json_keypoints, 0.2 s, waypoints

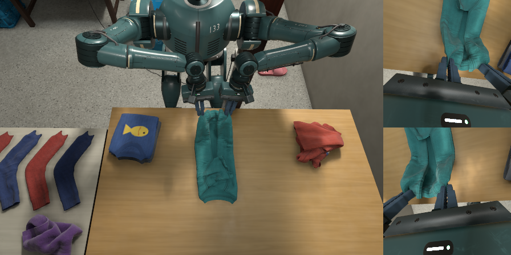R 375 14 106, 29 14 -95, 7 -99 -13, 4. L 374 121 108, 30 -14 -94, -1 -99 14, 6. Base. Camera 804 -35 859, -43 2 -90, 1 100 2
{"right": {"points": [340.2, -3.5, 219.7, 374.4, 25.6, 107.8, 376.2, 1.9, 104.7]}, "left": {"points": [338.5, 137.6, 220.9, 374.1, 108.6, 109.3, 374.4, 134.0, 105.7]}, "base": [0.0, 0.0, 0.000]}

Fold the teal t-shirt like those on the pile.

{"right": {"points": [395.4, -1.7, 247.9, 425.0, 24.8, 134.3, 426.5, 5.0, 131.8]}, "left": {"points": [393.5, 138.6, 249.2, 424.8, 109.1, 136.4, 424.9, 135.7, 132.7]}, "base": [-0.3, -0.3, 0.000]}
